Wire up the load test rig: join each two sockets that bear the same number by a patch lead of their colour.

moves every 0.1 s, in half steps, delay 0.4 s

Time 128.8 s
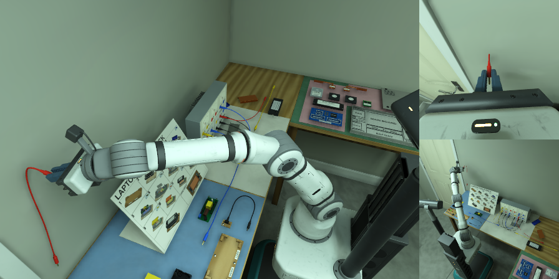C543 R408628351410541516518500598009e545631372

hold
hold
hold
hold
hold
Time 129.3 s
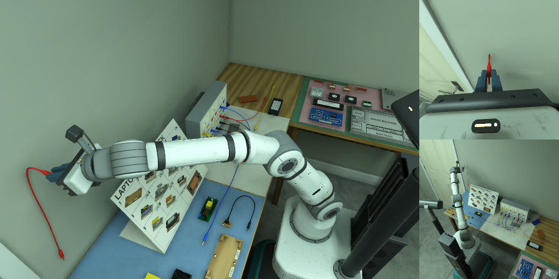C543 R408628351410541516518500598009e545631372

hold
hold
hold
hold
hold
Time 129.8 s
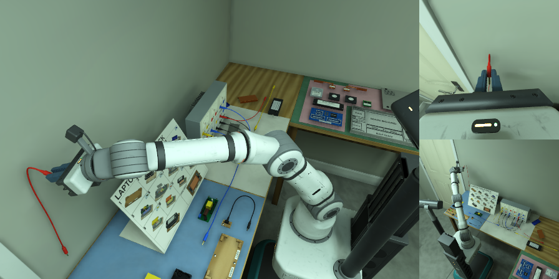C543 R408628351410541516518500598009e545631372

hold
hold
hold
hold
hold
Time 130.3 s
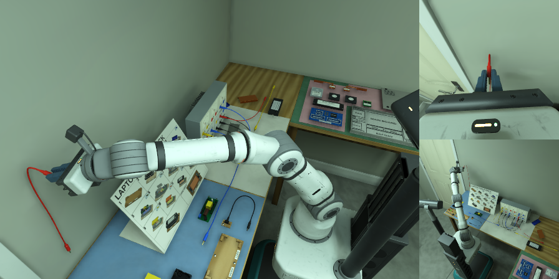C543 R408628351410541516518500598009e545631372

hold
hold
hold
hold
hold
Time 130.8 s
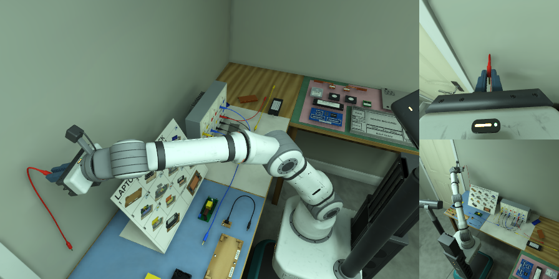C543 R408628351410541516518500598009e545631372

hold
hold
hold
hold
hold
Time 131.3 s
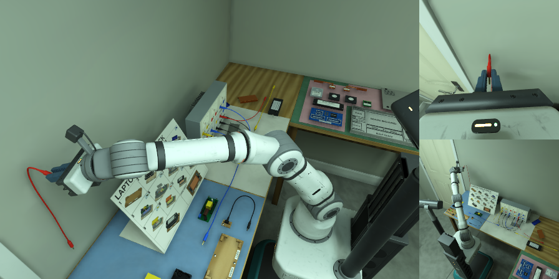C543 R408628351410541516518500598009e545631372

hold
hold
hold
hold
hold
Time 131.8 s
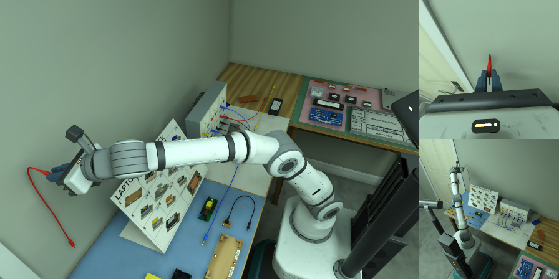C543 R408628351410541516518500598009e545631372

hold
hold
hold
hold
hold
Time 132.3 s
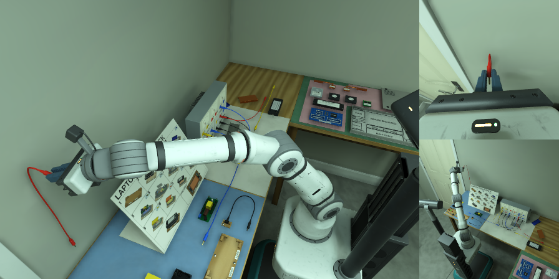C543 R408628351410541516518500598009e545631372

hold
R516498492499498498500
R534496483498496494500
R562490471498492488500
R581490460498490484500
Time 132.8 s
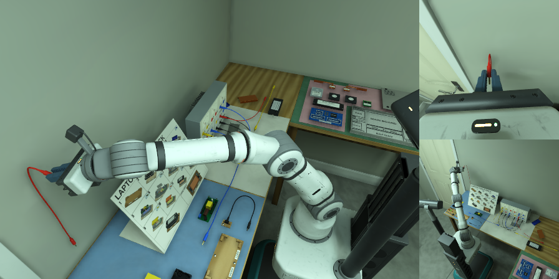C543 R408628351410541516518500598009e545631372

R596490453498488482500
R600490453497488480500
R601488457497486480500
R604490463498486477500
R608490474500484477500
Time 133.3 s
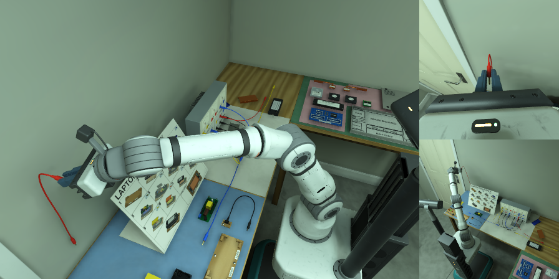C543 R420627345413547511513500599009e554626373

R609492484501482478500
R611492502501482478500
R612492517501480478500
R608494535501480478500
R603496550503480480500
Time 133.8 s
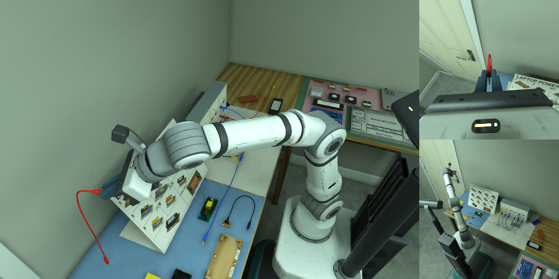C543 R447624335422563500500500600009e571618376

R597498563504480482500
R591500571504480482500
R588500579505482483500
R583500583503484486500
R580500586504484488500
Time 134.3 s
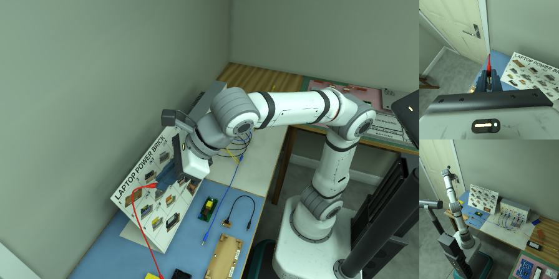C543 R479623343437577487480500598009e595613389

R574502588505486490500
R569502592505488490500
R566504595505488490500
R562504601504490492500
R558504602504492494500
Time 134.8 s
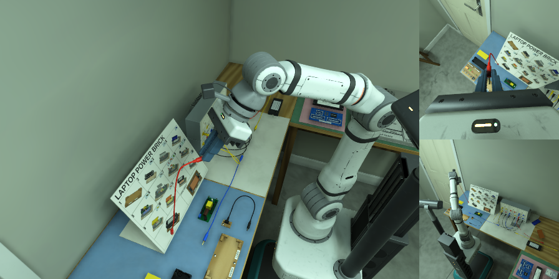C543 R499623362449584481465500594009e611613394

R554504604504494494500
R552506604502494495500
R553508606503494497500
R555508606503494497500
R557508605505494496500
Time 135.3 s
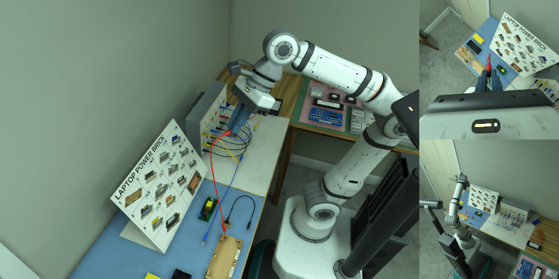C543 R517623387457588478455500589009e624615388

R557510605503496497500
R559512604503496497500
R561514604502496495500
R562514603502496495500
R564516602
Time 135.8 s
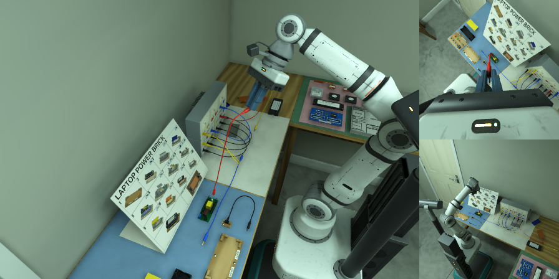C543 R531625415461589477449500586009e619615376

R564516596501498497500
R558514590501496497500
R544512569
R530508549
R515504524
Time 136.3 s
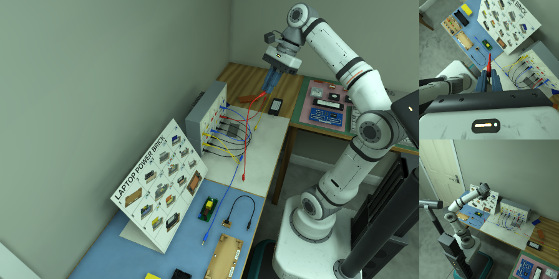C543 R547629441463590476446500584009e606614378

hold
hold
hold
hold
hold
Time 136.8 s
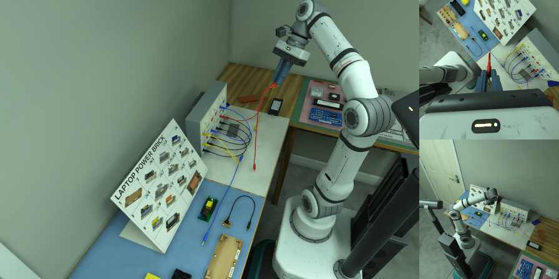C543 R558631457464590476444500583009e601613387

hold
hold
hold
hold
hold
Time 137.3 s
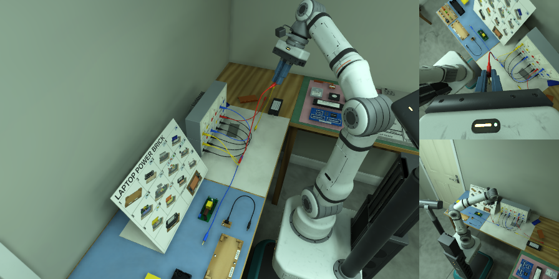C543 R558631457464590476444500583009e601613387

hold
hold
hold
hold
hold
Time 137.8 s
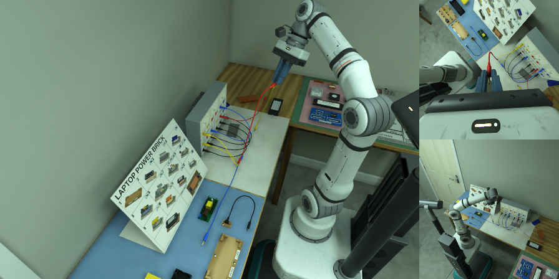C543 R558631457464590476444500583009e601613387

hold
R516502490502498499500
R532504482501496497500
R546506473501496497500
R550512474501494497500
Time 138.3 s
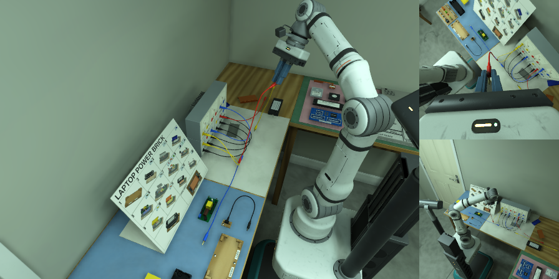C543 R558631457464590476444500583009e601613387

R546528492500490500500
R537546514498486501500
R522558539494484502500
R514562550495482504500
R513564559496484506500
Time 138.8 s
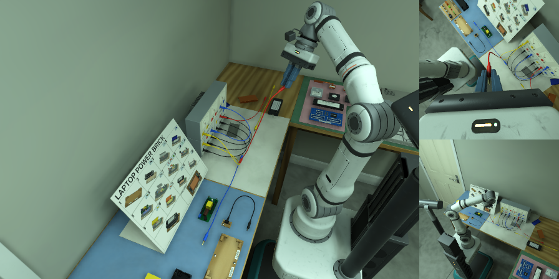C543 R567633452466591476441499581009e602613380

R514568567498486505500
R514572574497488503500
R513576578497490503500
R514576580495490504500
R514576580495490504500
